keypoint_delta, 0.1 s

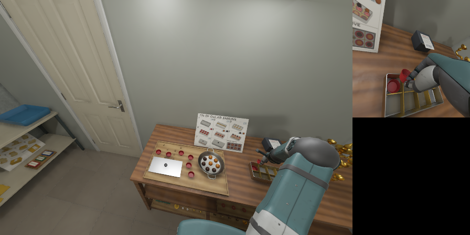R 612 782 453, -14 99 0, 78 12 61, 0, tips 15 40 124, 17 52 126, 6 45 67. Base. Camera 890, 0 63 78, 100 0 0

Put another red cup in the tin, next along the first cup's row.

R533516488498499501499499499t501505498i501495498m500500500 B500500500
